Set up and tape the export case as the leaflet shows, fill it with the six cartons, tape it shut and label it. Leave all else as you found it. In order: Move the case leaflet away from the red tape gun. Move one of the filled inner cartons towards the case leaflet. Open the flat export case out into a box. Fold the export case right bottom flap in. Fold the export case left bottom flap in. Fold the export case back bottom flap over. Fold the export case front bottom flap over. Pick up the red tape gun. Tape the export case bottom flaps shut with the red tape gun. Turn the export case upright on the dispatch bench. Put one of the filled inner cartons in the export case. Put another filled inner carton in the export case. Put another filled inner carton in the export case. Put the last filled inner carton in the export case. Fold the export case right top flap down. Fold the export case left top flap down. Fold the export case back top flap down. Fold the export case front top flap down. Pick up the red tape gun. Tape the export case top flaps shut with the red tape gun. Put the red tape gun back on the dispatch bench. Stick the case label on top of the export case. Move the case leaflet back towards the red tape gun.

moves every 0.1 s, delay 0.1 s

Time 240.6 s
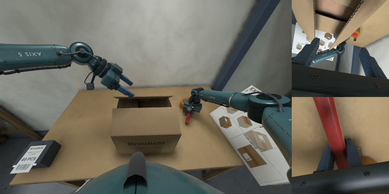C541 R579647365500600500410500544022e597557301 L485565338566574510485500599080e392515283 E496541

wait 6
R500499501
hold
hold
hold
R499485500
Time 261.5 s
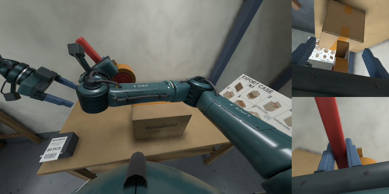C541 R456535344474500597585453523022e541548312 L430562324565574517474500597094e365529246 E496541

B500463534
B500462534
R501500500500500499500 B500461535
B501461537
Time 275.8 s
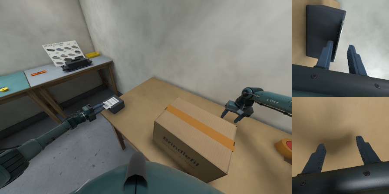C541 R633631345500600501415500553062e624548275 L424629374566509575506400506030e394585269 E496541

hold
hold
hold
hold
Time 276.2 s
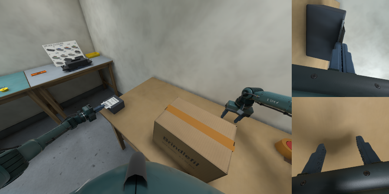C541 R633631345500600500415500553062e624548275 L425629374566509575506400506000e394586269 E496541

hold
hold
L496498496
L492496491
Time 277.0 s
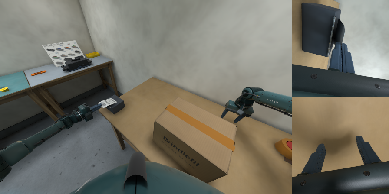C541 R633631345500600500415500553062e624548275 L422623371565511575507401508000e388581265 E496541

L499471498497500502500
L499473499497500502500
L499482499
hold
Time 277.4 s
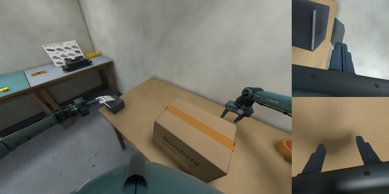C541 R633631345500600501415500553062e624548275 L421611371565516575510401512000e380573261 E496541

hold
hold
B500501497
B501503490
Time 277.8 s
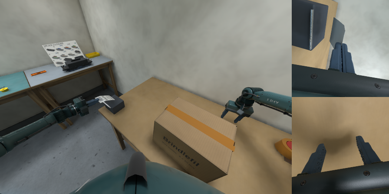C541 R633631345500600500415500553062e624548275 L421611370565516574510401512000e379572261 E496541

B503507479
B505512468
L500500501 B507516457
B509519447
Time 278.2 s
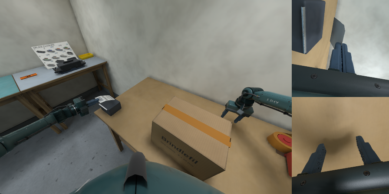C541 R633631345500600500415500553062e624548276 L421611371565516574510401512000e380572259 E496541

B510522438
B511525431
B512527426
B513528422
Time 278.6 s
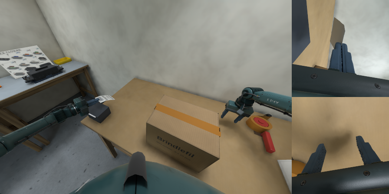C541 R633631345500600501415500553062e624548278 L421611371565516574510401512000e380572257 E496541

B514528420
B514528419
B514529419
B513528422
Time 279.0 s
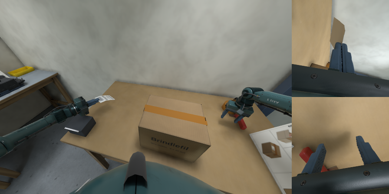C541 R633631345500600501415500553062e624548278 L421611371565516574510401512000e380572257 E496541

B512527425
B511524431
B510522439
B509519445
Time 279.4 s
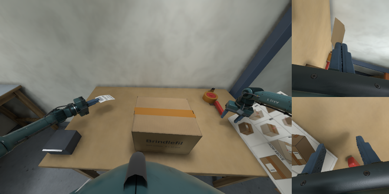C541 R633631345500600501415500553062e624548277 L421611371565516574510401512000e380572258 E496541

B507516455
B505512466
B503509477
B502505488
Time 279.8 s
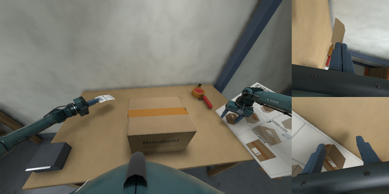C541 R633631345500600501415500553062e624548275 L421611371565516574510401512000e380572260 E496541

hold
hold
hold
hold
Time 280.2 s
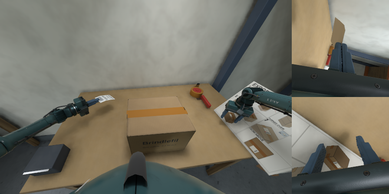C541 R633631345500600501415500553062e624548275 L421611371565516574510401512000e379572261 E496541

hold
R479488501498506503466 L516485496499505501500
R458476501497511506500 L532469491499509502500
R447469502496513507500 L540460489499511502500
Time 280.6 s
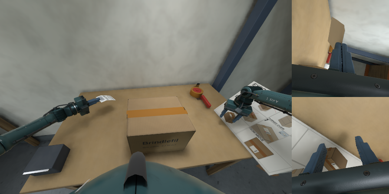C541 R627627345497600499418498557054e624547274 L426607370568517571512401512000e379571261 E496541

R448469501495514507500 L540462488499512502500
R447470502495514507500 L541461489499512502500
R447470502495514508500 L542461488499512502500
R448470502496513508500 L543463487498512502500
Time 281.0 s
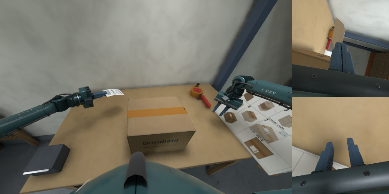C541 R606615345487599494431495573028e624544275 L443590365578520559517402511000e376561263 E496541

R448470502496514508500e496491508 L544465487498513502500
R448469502495514507500 L545470487499513502500
R448469503495514507500 L545475487499513502500
R447469503495513508500 L545480487499512502500
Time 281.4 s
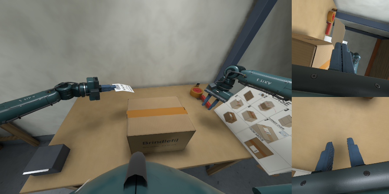C541 R584601346475597492448494585028e622540279 L461577359587524543522403509000e377552269 E496541

R448470503496513508500 L545485487499511502500
R448470503496514508500 L546491487499511501500
R448469503496514507500 L546496487499511501500
R449469503495514507500e488490515 L547501487499511501500e521494525
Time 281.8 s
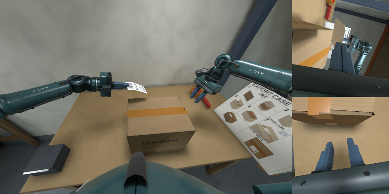C541 R560587348463592492469495595028e617538286 L483571353593527526526404507000e384547281 E496541

R448468503495514508500e486489515 L549504486500511502500e525496526
R449470503496514508500e486490515 L551506486500511502500e528500526
R451471503496513507500 L549506486499511501500
R469482502497508505500 L531504491
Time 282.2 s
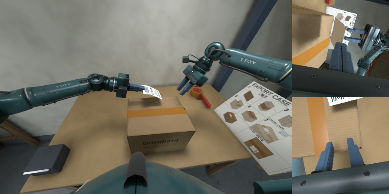C541 R540576349453588495486499599028e613534291 L501573348595529512529404503000e392547289 E496541

R489493501 L511502497500502500500
hold
hold
hold
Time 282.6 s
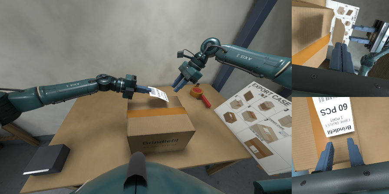C541 R535572349450586495491500600028e610533293 L507574346595529509529404503000e398547293 E496541

hold
hold
R501501501
hold
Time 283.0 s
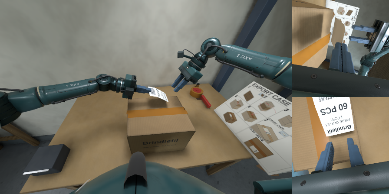C541 R535572349450586495491500600028e610533293 L507574346595529509529404503000e398547293 E496541

hold
hold
L498508498
L497517496
L497521496
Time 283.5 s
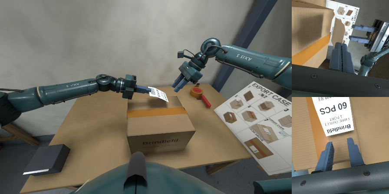C541 R535573349450586495491500600028e610533293 L506575346595529509529404503000e397548292 E496541

L497520496500501501500
L497518497499501503500
R498502499 L497515499499500506500
R488512497 L497513500499500510500
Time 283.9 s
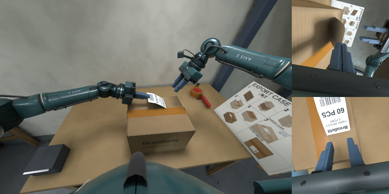C541 R535573349450586495491500600028e610533293 L505583344595531508530405503000e397552291 E496541

R476523495 L497512500499500513500
R470529494501500499500 L497511500499500515500
R470529494 L497510500499500515500
R474527494500501500500 L498506499499500510500
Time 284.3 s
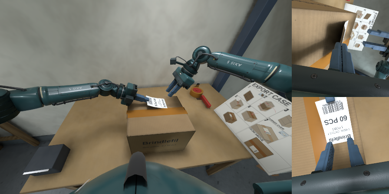C541 R527581347451587495491500600028e607536296 L504589344588547508546412504000e399543294 E496541

R479525495
R486521497
R492518498
R498511500
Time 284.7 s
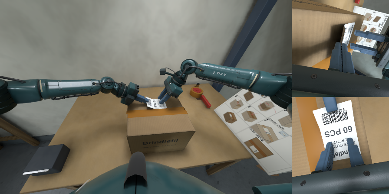C541 R518591345451587496492500600028e603540299 L503590344584554507554416505000e401538295 E496541

R500504500
L499500500
hold
hold
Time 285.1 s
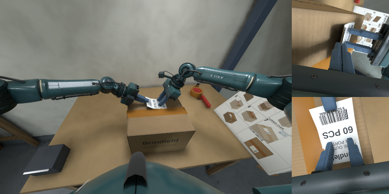C541 R517594345450587496492500600028e603541299 L503590344584554507554416505000e401538295 E496541

R500501500
R500502500 L499500500500500500516
L499498500
L497496500
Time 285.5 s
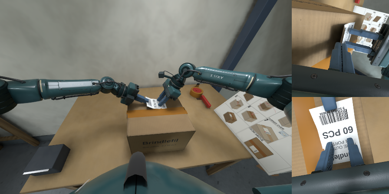C541 R517594345450587496492500600028e603541299 L503590344584554507554416505002e401538295 E496541

L487491499500500498500
L474486497500500496540
L463481497500500495540
R499502500 L458476496501500495540
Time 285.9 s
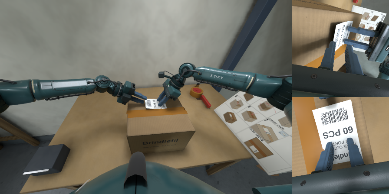C541 R517594345450587496492500600028e603541299 L495586343586551507551414505029e392539289 E496541

R491502499e495496504 L454473496501500495540
R482502498 L450470496500500495537e472496469
R475502498 L448469496500501495500e475494469
R473503498 L451471496500501496500
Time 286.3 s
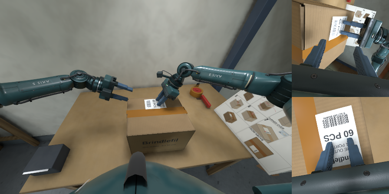C541 R514593345451587496492500600028e601539301 L478575342589546508546411504061e382538279 E496541

R474503498 L469482497500500498500
R475502498 L489493500500500499500
R475502498
R479502499
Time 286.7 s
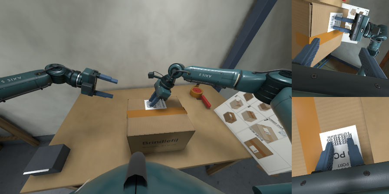C541 R505594344451587496492500600028e594539305 L465567341590542508542409504080e377537272 E496541

R498503500
R521502502 L499500500
R538502503
R544502504
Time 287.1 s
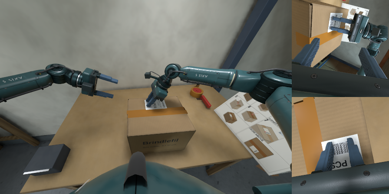C541 R503594344450586496491500600028e595540305 L465568341590542508542409504080e378537272 E496541

R544502505
R541501504
R531494503
R522484503501500499540
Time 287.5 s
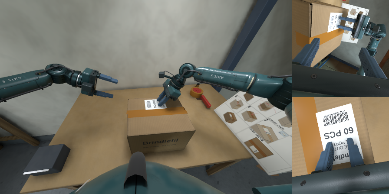C541 R519594345449586496492500600028e604541298 L465567341590542508542409504080e377537272 E496541

R517474502501500499540
R519469501500500499540
R522464502500500500540
R525462503500500500533
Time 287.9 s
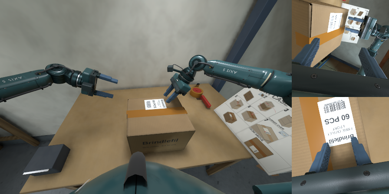C541 R528585346451587496492500600048e609537295 L465567341590542508542409504080e377537272 E496541

R526460502e508484491
R524463502e507484491
R515477501
R506492500
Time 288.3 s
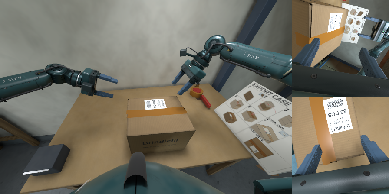C541 R538568347451587497492499600081e612531291 L465567341590542508542409504080e377537272 E496541

hold
hold
hold
B500497499
B501493497
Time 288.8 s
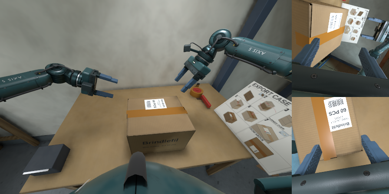C541 R540566347451587496492499600081e613530290 L465567341590542508542409504080e377536272 E496541

B502488494
B503483491
B503478489
B503473486
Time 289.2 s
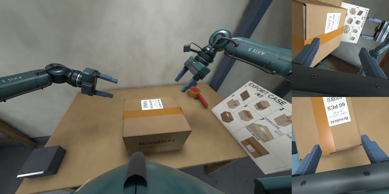C541 R540566347451587496492500600081e613530290 L465567341590542508542409504080e377536272 E496541

B504470485
B504468483
B505465482
B505463481
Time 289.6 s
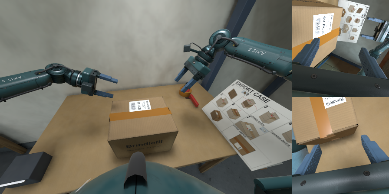C541 R540566347451587496492500600081e615530290 L465567341590542508542409504080e380536273 E496541

B505462481
B505462480
B505462480
B505463481
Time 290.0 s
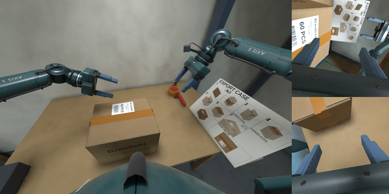C541 R540566347451587496492500600081e615530290 L465567341590542508542409504080e379536273 E496541

B504465482
B504468483
R499500500 B504471485
B504473487
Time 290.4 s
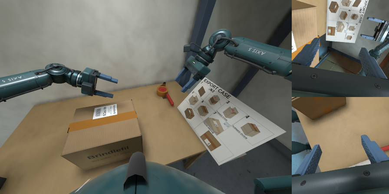C541 R540566347451587496492499600081e615530290 L465567341590542508542409504080e379537273 E496541

B503478489
B502483491
B501488493
B501492496
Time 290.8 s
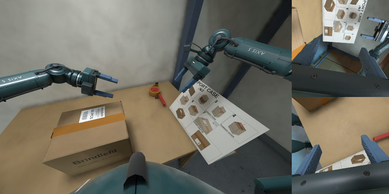C541 R539566347451587496492500600081e612530290 L465567341590542508542409504080e377536272 E496541

hold
hold
hold
hold
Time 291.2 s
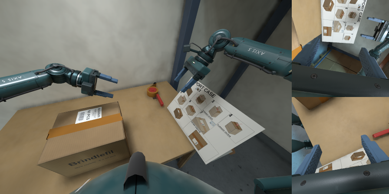C541 R539566347451587496492500600081e613530290 L465567341590542508542409504080e377536272 E496541

hold
R525500503496514501480
R550500505491528501500
R564500505489535502500
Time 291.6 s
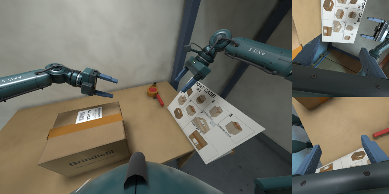C541 R546566348450587499505503600075e618531285 L465567341590542508542409504080e377536271 E496541

R564501505488536502500
R562503503488536503500
R560505500487536505500
R559508496487535508500
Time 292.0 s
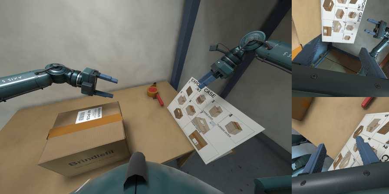C541 R569567350449586509547519586061e624533275 L465567341590542508542409504080e377536272 E496541

R557510493488535510500
R557512491487536511500
R553511490488534511500
R534508494492522507500
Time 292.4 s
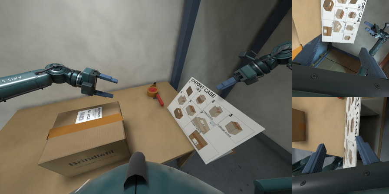C541 R596571347445581523581544540061e632537257 L465567341590542508542409504080e377537272 E496541

R513503498
hold
hold
hold
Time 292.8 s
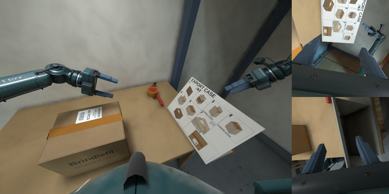C541 R602573345445579526583548527061e632537256 L465567341590542508542409504080e377536272 E496541

hold
R499500500
R498499500
hold
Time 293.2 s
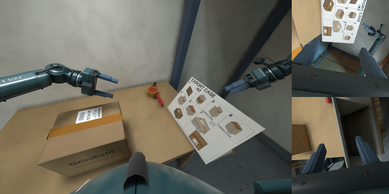C541 R602572345445580526583548528061e632537256 L465567341590542508542409504080e377536272 E496541

hold
hold
R492514499
R484527500
R482530502
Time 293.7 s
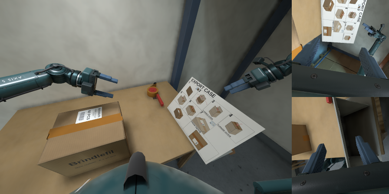C541 R601574345445579526583548528061e632538256 L465567341590542508542409504080e377536272 E496541

R484525506
R485521507
R487518506
R493511503e499498504 Le501500500
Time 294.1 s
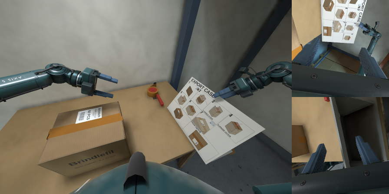C541 R594585347445579526583548528061e632539258 L465567341590542508542409504080e377536272 E496541

R498504501
hold
R500500500500500500460
R500500500500500500460
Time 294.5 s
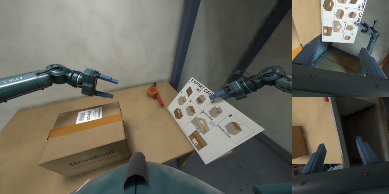C541 R592589348445579526583548528061e631539259 L465568341590542508542409504080e377537272 E496541

R500500500500500500460
R500500500500500500460
R500500500500500500461
hold
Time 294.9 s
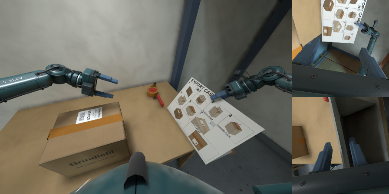C541 R592589348445579526583548528026e631539259 L465568341590542508542409504080e377537272 E496541

hold
hold
hold
hold
